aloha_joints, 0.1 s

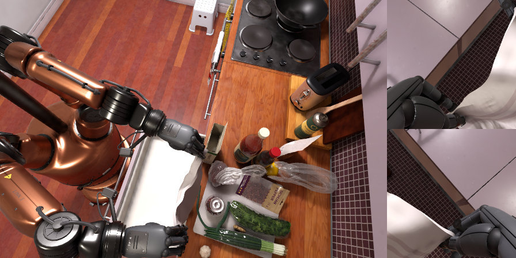R joints -50 52 -38 41 -113 -38 125, 582 246 1349, 38 57 -73, 41 60 69, 0, tips 13 41 104, 23 41 105, 4 39 106, -11 38 102. L joints 80 -37 51 110 -19 4 29, 458 367 1334, 56 39 -73, -60 -42 -68, 0, tips 11 -33 105, 14 -46 106, 5 -38 53, -9 -36 47. Torso joints 95. Camera 549 261 1833, -29 24 -93, 52 85 6
[1.401, -0.639, 0.886, 1.920, -0.323, 0.069, 0.514, 0.00, 0.011, -0.033, 0.105, 0.014, -0.046, 0.106, 0.005, -0.038, 0.053, -0.009, -0.036, 0.047, -0.875, 0.904, -0.661, 0.710, -1.968, -0.671, 2.173, 0.00, 0.013, 0.041, 0.104, 0.023, 0.041, 0.105, 0.004, 0.039, 0.106, -0.011, 0.038, 0.102, 0.095]

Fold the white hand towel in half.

[1.402, -0.640, 0.886, 1.921, -0.323, 0.068, 0.515, 0.00, 0.015, -0.052, 0.097, 0.017, -0.025, 0.097, 0.005, -0.038, 0.053, -0.009, -0.036, 0.047, -0.874, 0.907, -0.663, 0.702, -1.970, -0.674, 2.180, 0.00, 0.014, 0.058, 0.096, 0.017, 0.031, 0.100, 0.004, 0.034, 0.103, -0.011, 0.038, 0.102, 0.095]
